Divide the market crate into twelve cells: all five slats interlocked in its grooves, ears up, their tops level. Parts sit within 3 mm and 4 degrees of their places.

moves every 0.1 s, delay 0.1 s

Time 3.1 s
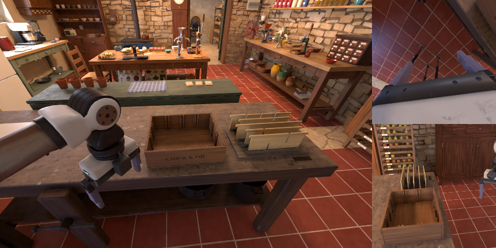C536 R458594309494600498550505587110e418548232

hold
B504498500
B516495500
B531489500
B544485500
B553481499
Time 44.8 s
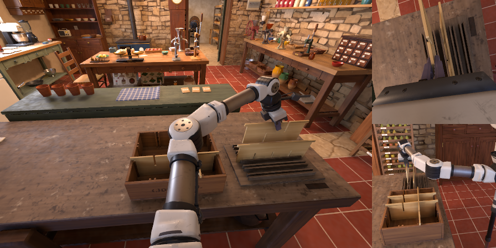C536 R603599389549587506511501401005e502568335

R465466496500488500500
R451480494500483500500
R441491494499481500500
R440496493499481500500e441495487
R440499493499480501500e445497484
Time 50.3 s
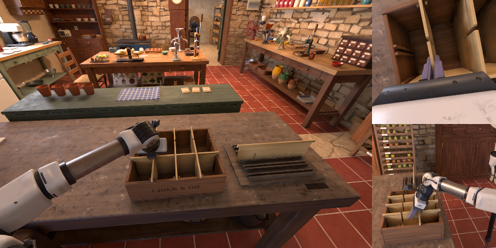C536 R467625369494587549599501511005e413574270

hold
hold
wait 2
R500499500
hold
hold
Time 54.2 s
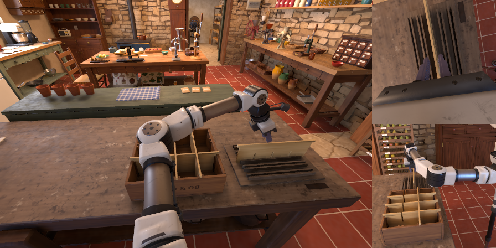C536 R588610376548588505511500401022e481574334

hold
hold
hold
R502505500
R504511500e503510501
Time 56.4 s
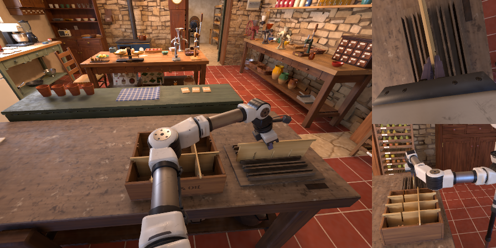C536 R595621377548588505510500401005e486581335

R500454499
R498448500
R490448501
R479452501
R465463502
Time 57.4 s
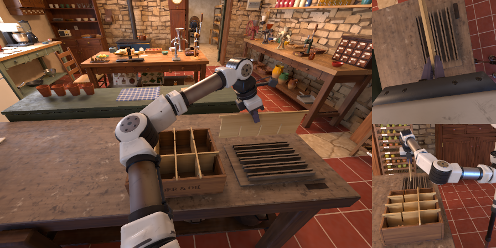C536 R568587377548588506510501401005e470565329

R444500503
R445500503
R445500502
R445500502500500501500
R445500502
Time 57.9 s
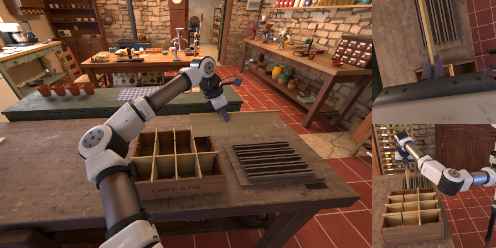C536 R539587378547588505510500401005e451569320

R445500502
R444501503
R445502503
R445503502500500501500
R445504502
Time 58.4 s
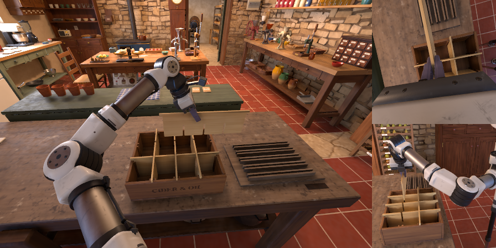C536 R510587379546588505510500401005e437572310

R447505502
R451507502
R460509502
R469510502
R480510501499500501500
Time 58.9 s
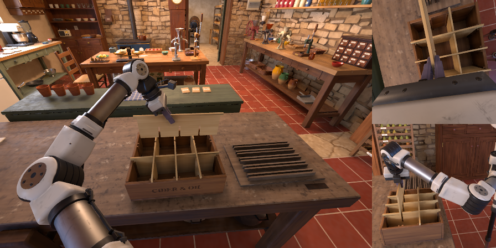C536 R486591380546589505510500401005e429576301

R489508500
R496504500
hold
R500500500
hold
R500501500
R500504500
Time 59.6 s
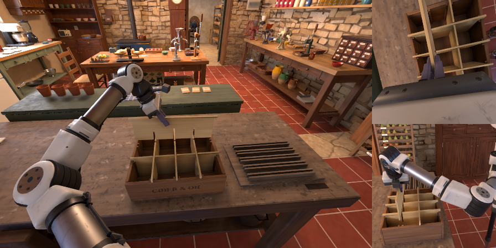C536 R482594380545589504510500401005e427577299

R500509500
R500512500
R500511500e498511500
R500509500
R501507500
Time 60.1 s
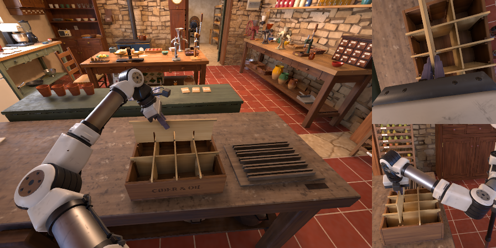C536 R481598380545589504510500401005e427580299

R501505500
R502505500
R501508500500500499500
R500511500500500498500
R498514499501500497500
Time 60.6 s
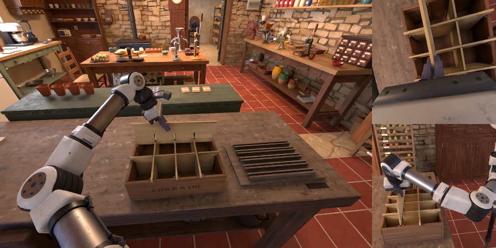C536 R482601380545589504510499401005e427582298

R498516499
R498518500500500499500
R499518500
R500519500500500499500
R500519500
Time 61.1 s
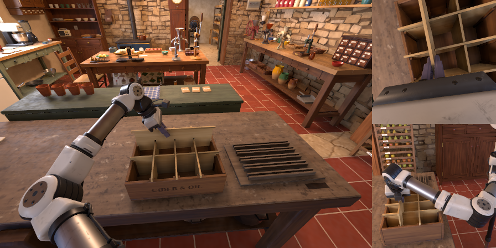C536 R481609380548588505510500401005e425588296

R500521500
R500523500
R500521500
R500517500
R500513500
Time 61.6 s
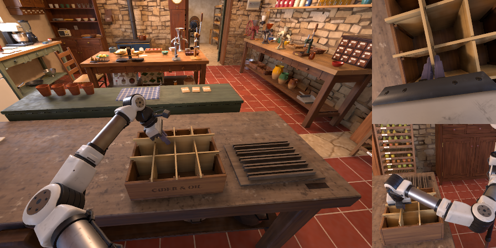C536 R481620380548587505510500401005e425594295

R500509500
hold
hold
R500501500
hold
R500501500500500500517
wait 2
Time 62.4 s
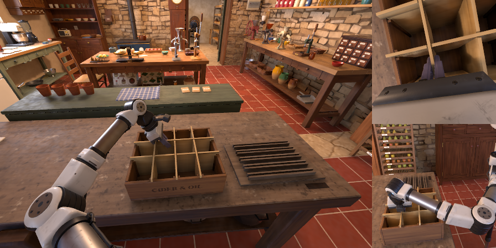C536 R481624380548588505510500401005e425596294

hold
hold
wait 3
R500495500
R500488500
R500477500
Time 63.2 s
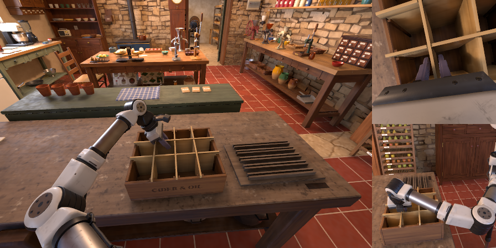C536 R481624380548588505510500401022e425596294

R500467500500500500540
R500456497500500500540
R501452492500500500540
R503454483500500500540
R504461476500500500540
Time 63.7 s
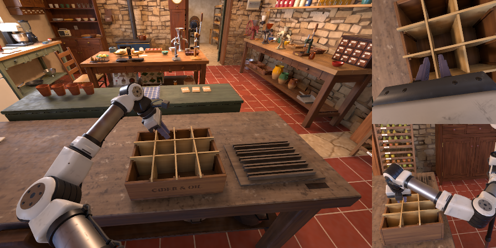C536 R481606378548588505510500401029e425586296

R504472473
R504482475
R503491481
R502495488
hold
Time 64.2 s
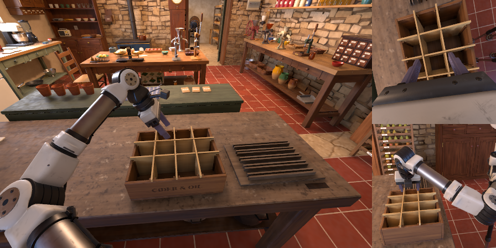C536 R484593366547588505511500401069e421581290

hold
R500500500
hold
hold
hold
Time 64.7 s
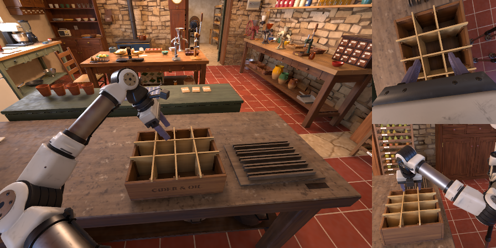C536 R484592365548588505510500401069e421581289

hold
hold
hold
hold
hold
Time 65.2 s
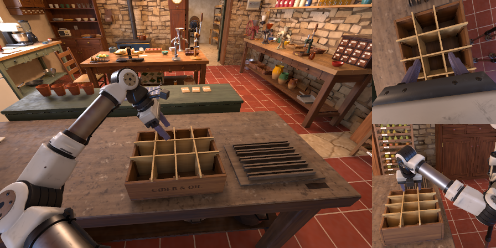C536 R484592365548588505510500401069e421581289

done
